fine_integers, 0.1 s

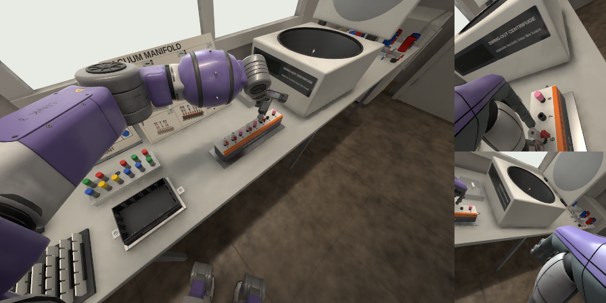R 358 -352 1114, 0 0 -100, 100 0 0, 96, tips 15 -12 123, 21 106 124, 4 106 125, -13 107 122. L 638 -24 859, 0 -2 -100, -95 30 -1, 11, tips 15 -27 124, 16 -62 126, 6 -44 71, -10 -40 63. Base. Head 12 54. Camera 174 15 1245, 57 12 -81, 21 -98 0
35797,-35180,111405,-22219,-22208,0,9600,1494,-1207,12305,2111,10568,12423,395,10634,12531,-1254,10671,12162,63832,-2365,85863,18524,-25282,213,1095,1508,-2699,12441,1564,-6211,12568,617,-4378,7136,-986,-4025,6328,0,0,0,2079,9483

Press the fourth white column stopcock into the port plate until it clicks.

35799,-35183,111407,-22223,-22208,7,9600,1492,-1200,12307,2112,10562,12425,393,10631,12533,-1256,10666,12164,63833,-2385,85884,18520,-25283,219,1323,1519,-2632,12438,1494,-6623,12575,617,-4377,7334,-986,-4027,6486,-2,-3,0,2108,9470
